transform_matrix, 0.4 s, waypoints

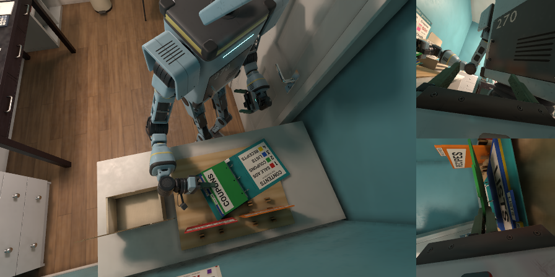R 388 -392 913, 62 72 -32, -9 -33 -94, 4. L 170 34 920, -41 -77 50, -84 53 13, 110. Base. Camera 445 -497 1795, -25 27 -93, 70 72 2
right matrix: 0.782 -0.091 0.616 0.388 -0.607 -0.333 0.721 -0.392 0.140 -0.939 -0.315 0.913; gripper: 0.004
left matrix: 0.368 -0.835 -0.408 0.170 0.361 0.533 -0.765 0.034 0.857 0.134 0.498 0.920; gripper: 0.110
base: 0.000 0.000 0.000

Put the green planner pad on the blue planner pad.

right matrix: 0.779 -0.090 0.621 0.390 -0.612 -0.329 0.719 -0.394 0.140 -0.940 -0.311 0.905; gripper: 0.000
left matrix: 0.365 -0.836 -0.409 0.170 0.359 0.532 -0.767 0.034 0.859 0.133 0.495 0.920
base: 0.000 0.000 0.001
